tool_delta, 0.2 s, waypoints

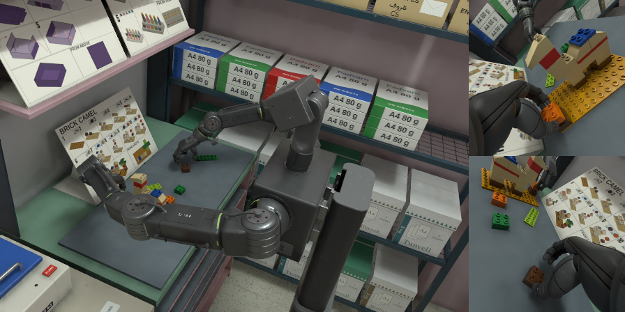R -61 965 1356, 0 100 0, -95 0 -31, 44, tips 12 11 104, 20 67 105, 5 68 105, -8 34 55, -18 33 50. L -275 959 1090, 0 100 0, -37 0 -93, 26, tips 13 -22 104, 19 -60 105, 5 -60 105, -8 -35 47, -18 -35 43. Base. Camera 1024, 8 56 83, 99 -14 0

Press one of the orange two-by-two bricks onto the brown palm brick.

R499500500500500499499t500499500i500501500m500500500r500500500l500500499 L501502504500500500484t502473490i499514496m499513495r500499499l500501500 B500501500
